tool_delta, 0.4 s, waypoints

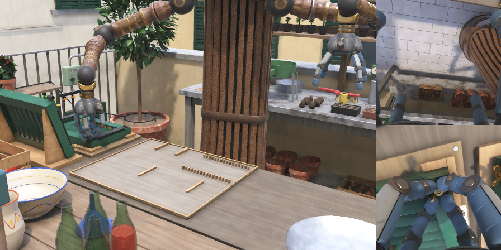R -447 642 1825, 0 100 0, -100 0 7, 18, tips 0 -19 179, 18 -8 178, 0 19 179, -20 8 179. L 592 324 1583, 0 100 0, -95 0 -31, 195, tips 0 110 179, 110 0 179, 0 -110 179, -110 0 179. Base. Camera 728, 0 31 95, 100 -1 0

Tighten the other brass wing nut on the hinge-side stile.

R500500500500500489505t500496500i504525499m500504500r501476497 L500500500500500500500 B500500500
